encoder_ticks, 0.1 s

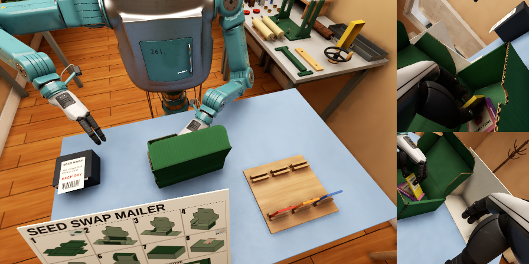R joints 124 84 -120 132 71 -37 22, 453 -260 182, 17 12 -98, 80 56 21, 91, tips 15 -6 124, 21 99 125, 4 100 126. L joints 29 17 -37 111 29 -52 -1, 509 2 60, 29 -30 -91, -64 65 -42, 8, tips 16 -34 124, 21 -58 125, 4 -57 125. Torso joints 256. Base. Camera 844 7 667, -56 9 -82, 16 99 0
3454,3009,683,3554,2859,1632,2293,91,15,-6,124,21,99,125,4,100,126,2372,2246,1631,3309,2374,1456,2032,8,16,-34,124,21,-58,125,4,-57,125,256,0,0,2048

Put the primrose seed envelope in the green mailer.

3453,3008,683,3553,2861,1633,2292,91,15,-6,124,21,100,125,5,99,125,2408,2231,1614,3281,2370,1372,2047,24,15,-24,124,21,-70,125,5,-68,125,256,0,0,2048
